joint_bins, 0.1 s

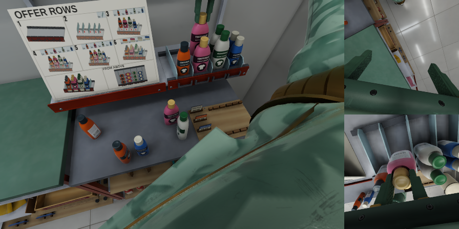R joints 123 66 -117 75 -117 115 -5, 467 -517 1187, 0 -1 -100, -45 -89 1, 29. L joints 168 67 -131 108 -113 142 -173, 325 379 1350, 1 1 -100, -43 90 0, 110. Torso joints 429. Base. Head -41 56. Camera 91 -47 1453, 42 -36 -83, -66 -75 0

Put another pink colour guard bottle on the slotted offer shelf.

123 130 130 130 130 122 132 1 128 128 128 128 128 128 128 255 128 128 128 128 128 128
